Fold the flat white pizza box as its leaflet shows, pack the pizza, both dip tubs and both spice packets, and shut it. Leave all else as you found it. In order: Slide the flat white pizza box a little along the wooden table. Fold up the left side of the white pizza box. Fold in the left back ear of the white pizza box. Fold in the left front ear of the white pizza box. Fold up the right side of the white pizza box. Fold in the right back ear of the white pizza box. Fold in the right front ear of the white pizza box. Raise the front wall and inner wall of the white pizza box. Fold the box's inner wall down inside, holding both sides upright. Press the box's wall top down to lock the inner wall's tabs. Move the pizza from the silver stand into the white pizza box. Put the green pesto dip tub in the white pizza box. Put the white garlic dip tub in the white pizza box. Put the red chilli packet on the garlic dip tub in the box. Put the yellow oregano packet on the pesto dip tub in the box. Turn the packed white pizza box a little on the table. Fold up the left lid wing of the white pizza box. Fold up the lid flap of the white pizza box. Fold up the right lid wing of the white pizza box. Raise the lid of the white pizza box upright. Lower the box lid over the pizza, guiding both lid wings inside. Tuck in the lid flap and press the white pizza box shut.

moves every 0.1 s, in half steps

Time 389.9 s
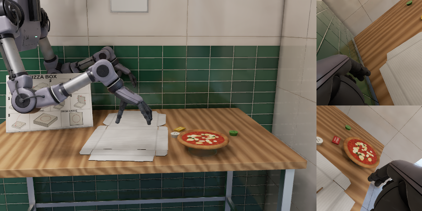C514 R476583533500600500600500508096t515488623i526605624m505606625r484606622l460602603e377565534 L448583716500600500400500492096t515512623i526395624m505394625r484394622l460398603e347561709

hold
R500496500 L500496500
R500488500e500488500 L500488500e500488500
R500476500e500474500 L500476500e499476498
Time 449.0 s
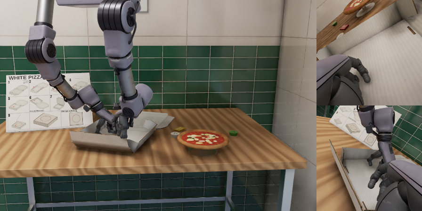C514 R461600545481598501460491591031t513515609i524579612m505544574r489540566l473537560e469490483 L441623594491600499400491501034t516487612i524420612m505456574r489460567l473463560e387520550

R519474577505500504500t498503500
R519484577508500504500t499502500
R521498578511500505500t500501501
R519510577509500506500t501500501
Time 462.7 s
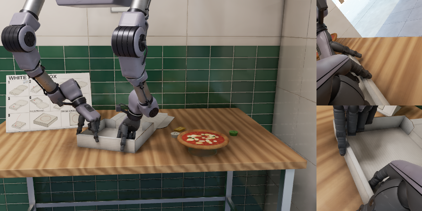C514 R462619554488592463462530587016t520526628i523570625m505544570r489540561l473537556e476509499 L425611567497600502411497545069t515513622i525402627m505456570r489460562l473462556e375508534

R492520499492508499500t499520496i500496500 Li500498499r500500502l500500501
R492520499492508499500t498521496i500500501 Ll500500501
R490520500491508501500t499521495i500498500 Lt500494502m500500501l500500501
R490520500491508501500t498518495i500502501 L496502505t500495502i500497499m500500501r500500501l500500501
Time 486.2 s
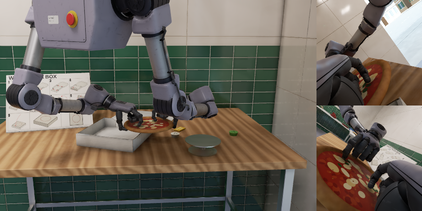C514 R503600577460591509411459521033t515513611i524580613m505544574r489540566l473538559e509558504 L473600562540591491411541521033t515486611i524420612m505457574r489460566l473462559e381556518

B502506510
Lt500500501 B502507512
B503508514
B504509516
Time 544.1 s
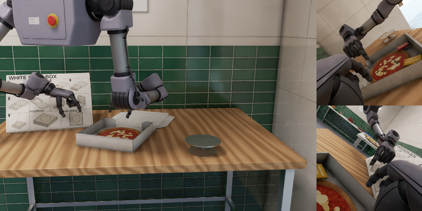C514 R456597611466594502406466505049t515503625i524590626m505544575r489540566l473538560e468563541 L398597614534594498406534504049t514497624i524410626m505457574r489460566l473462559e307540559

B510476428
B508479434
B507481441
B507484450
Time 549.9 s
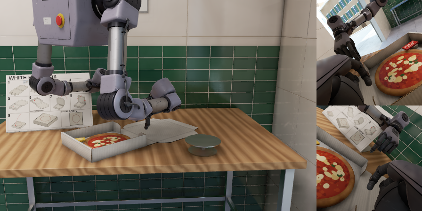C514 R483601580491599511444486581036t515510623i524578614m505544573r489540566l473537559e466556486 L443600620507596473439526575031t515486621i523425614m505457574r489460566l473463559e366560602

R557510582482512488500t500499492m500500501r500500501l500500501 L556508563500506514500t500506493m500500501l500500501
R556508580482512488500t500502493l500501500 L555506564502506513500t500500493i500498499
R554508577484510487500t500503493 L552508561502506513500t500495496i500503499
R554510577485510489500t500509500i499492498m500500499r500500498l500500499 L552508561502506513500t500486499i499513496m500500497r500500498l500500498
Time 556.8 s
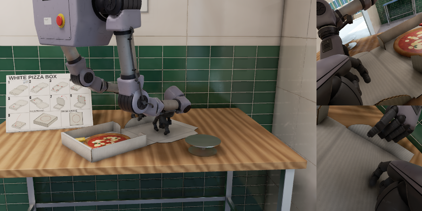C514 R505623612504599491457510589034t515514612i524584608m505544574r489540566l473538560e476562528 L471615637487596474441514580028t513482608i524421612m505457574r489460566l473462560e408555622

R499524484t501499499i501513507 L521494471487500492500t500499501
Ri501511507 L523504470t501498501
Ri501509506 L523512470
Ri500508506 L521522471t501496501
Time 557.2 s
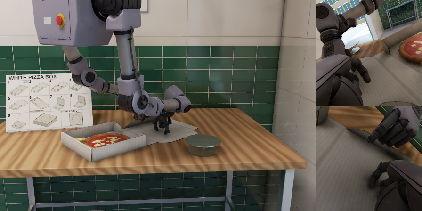C514 R505623612504600491456510589036t515513611i524584610m505544574r489540566l473538560e477562527 L476614632491595469442520579033t513487610i524421612m505457574r489460566l473462560e411555621

Ri501507506 L514526475t501496501
Ri500506507 L507518483t501496501
Lt501496501
Ri500505506
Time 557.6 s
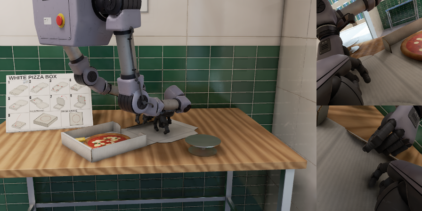C514 R504623612504600491456510590035t515513611i524582611m505544574r489540566l473538560e477562528 L478617630491595469442520579033t514486611i524421612m505457574r489460566l473462560e413554620

Lt501496501
Ri500505506 L494498495t501497501
L478480513501500502500t502497500
Ri500504506 L463462531505500504500
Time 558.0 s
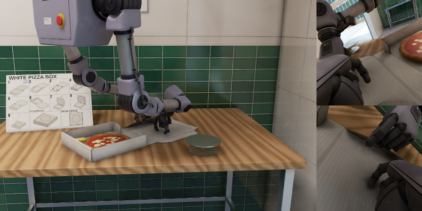C514 R504622612504600491457510590035t515513611i524582612m505544574r489540566l473538560e476562528 L475614633490595471442518579031t516484611i524421612m505457574r489460566l473462560e411555620

L461452535510500508500t501499500
R503526483491500494500i500503506 L473454524511500509500
R512510489491502494500 L490464507506498505500t499502500
R527496500492510496500i500503505 L509480491503494500500t499503500
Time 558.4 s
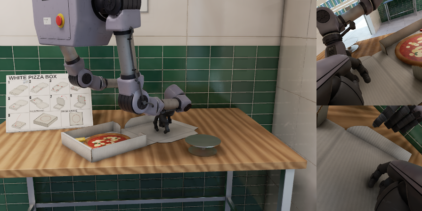C514 R505621612504599490458511590035t515513611i524583615m505544574r489540566l473538560e477562528 L471605637487596477440511579031t516484611i524421612m505457574r489460566l473462560e406556621

R553490519493528500500 L524494488509488499500
R572484537495544503500i500500501 L533504491517484500500
R578480548499550506500i500498499 L533510491522480500500
R577484547500552507500i500496496 L530516491524478500500
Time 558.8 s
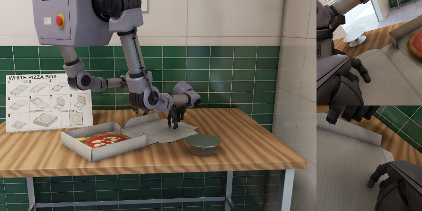C514 R520618620496599488488511599035t515513611i524582616m505544574r489540566l473538560e486560533 L478606635489599488430501572033t515486611i524421612m505457574r489460566l473462560e406558614

R575486545501554509500 L530518491526476502500
R579486547503554508500i500498497 L533518491526476502500
R580490549502548506500 L530520494523480501500
R575498548502540506500 L524528496520484501500
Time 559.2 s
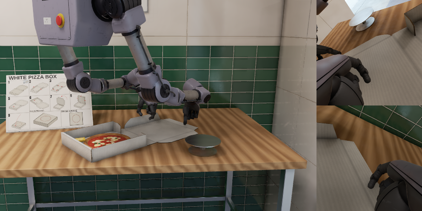C514 R537616630485599492524511596034t515513611i524579612m505544574r489540566l473538560e497555541 L484611634488599504420488558033t515486611i524421612m505457574r489460566l473462560e408559605

R565512547502526503500 L515544497512490499500
R547528536502510499500 L505556497504496499500
R522534521502504499500 L496558498
R505532507 L494554495502500499500
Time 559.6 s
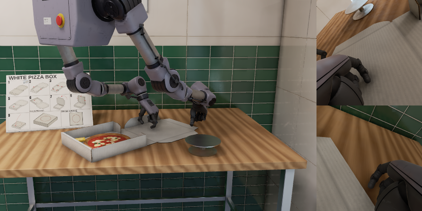C514 R545621637483598494532511594034t515513611i524579612m505544574r489540566l473538560e506548551 L485622634488599507418486555033t515486611i524421612m505457574r489460566l473462560e408559603

R496524498 L493540493
R495516496 L488534494
R484510487 L485530496i500495505
R476504480 Li500493506
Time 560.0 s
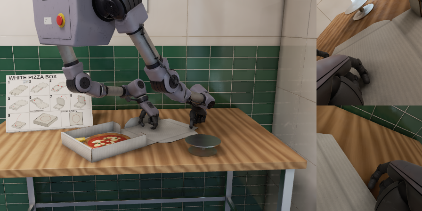C514 R544623636484599495533510594034t515513611i524580612m505544574r489540566l473538560e505548551 L486624633491599506417489555030t515487611i523426607m505457574r489460566l473462560e408559602

R480490482 Li501492507
R488486494 Li501490508
R501506509 Li501489509
R509524513i499494499 L484528499i501487509
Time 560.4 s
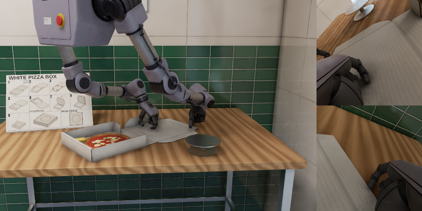C514 R544623636484599495533510594033t515513611i524579612m505544574r489540566l473538560e504549550 L486624633492599506417490555031t515487611i523425609m505457574r489460566l473462560e408560602

R500516500i500499500 L487530499i501487509
R483508483 L490530502i501486508
R477506477 L492530506
R477508482 L494530509i501484508
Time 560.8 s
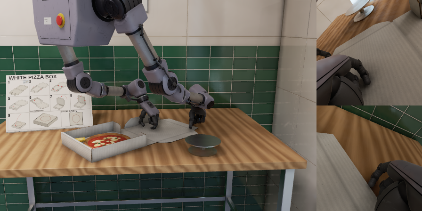C514 R544623635485599496533509594036t515513611i524584612m505544574r489540566l473538560e504550549 L487624633491600505418490556030t515487611i523427609m505457574r489460566l473462560e408559603

R476510483 L495530511
R475510486i499493501 L495528513i501482508
Ri499490500 Li502481508
R477512492i499487500 Li502480507
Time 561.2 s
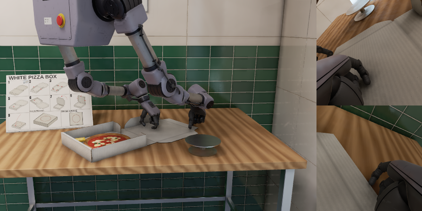C514 R543623634485599496535509593038t515513611i525588613m505544574r489540566l473538560e502551547 L488624634492600505418490556030t515487611i523427609m505457574r489460566l473462560e409559604

Ri499486499 L489530505i502480507
Ri499484498 Li502480507
Ri499483498 Li502480507
R476510490i498482497 Li502480507
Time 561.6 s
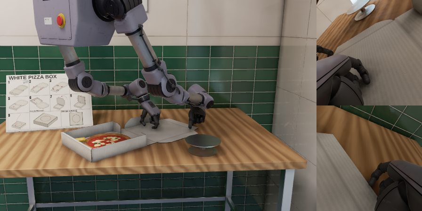C514 R543623634485599496535509593037t515513611i524586614m505544574r489540566l473538560e502551547 L488624635492600505418490556031t515487611i523425609m505457574r489460566l473462560e409559605

R474506487i498481497 L487534499i502480507
R470502485i498480496 L486538498i502480507
R470502485i498479495 Li502479507
R471504486i498478494
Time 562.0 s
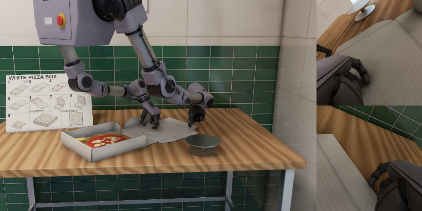C514 R543621634486599497535508593037t515513611i524587614m505544574r489540566l473538560e501552546 L488624635492600505418491556031t515487611i523426608m505457574r489460566l473462560e409559605

R471506486i498477494 Li502478507
R472508485i498476493
R471510483i498476493
R471510483i498475492 Li502478507
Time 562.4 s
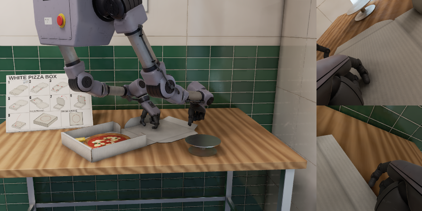C514 R543619634485599497535508593036t515513611i524583612m505544574r489540566l473538560e501552545 L488624635492600505418491556030t515486611i524425608m505457574r489460566l473462560e409559605

R472510481 Li502478507
Ri498476493
R474516477 L486536498i502478507
R474516477
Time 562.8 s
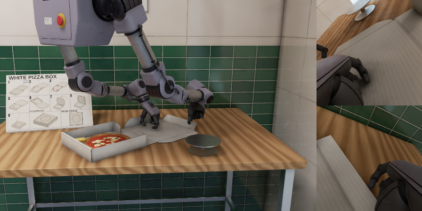C514 R542617635485599498535507593032t515513611i524577610m505544574r489540566l473538560e501553545 L488624635492600505418491556031t515486611i524424608m505457574r489460566l473462560e409559605

R476518476i498480495 Lt500501500
R477520474
R478520472i499485498
R479520471i499488500
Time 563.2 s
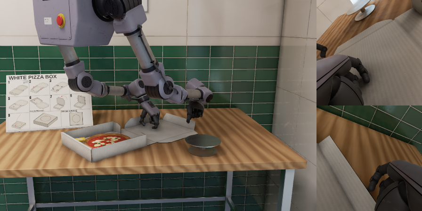C514 R540615635484599498534507594029t515513611i523570607m505544574r489540566l473538560e500553545 L488624635492600505418491556032t515487611i524423608m505457574r489460566l473462560e409559605

R483520468i499491502
R484520470i499494503 Li502481507
R483520468i500496504
R490518475i500498504 L487534495
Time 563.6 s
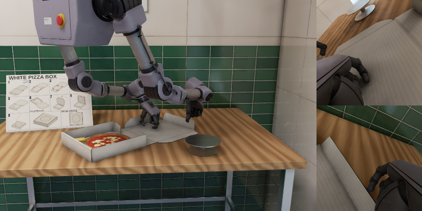C514 R539614634484599498533508594029t515513611i523571610m505544574r489540566l473538560e499554543 L488624635492600505418491556032t515487611i524423608m505457574r489460566l473462560e409559605

R512514496i500499504 L479526488t500499500
R531520513i500501504 L473520482i501482508
R526542513i500500502 L476520480
R515554507i501506500 Li501486506
